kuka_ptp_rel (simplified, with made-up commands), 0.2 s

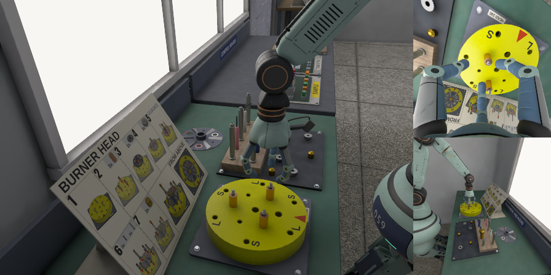R joints 11 9 124 2 40 -74, 362 -70 981, 0 0 -100, 47 88 0, 55, tips 0 -35 146, 31 18 146, -30 17 146. Torso joints 282. Base. Camera 542 529 1448, -5 -86 -51, -99 9 -5

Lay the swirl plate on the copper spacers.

PTP_REL {A1 4.97, A2 0.06, A3 -5.35, A4 0.82, A5 5.24, A6 -0.91}
GRIP(55.2)
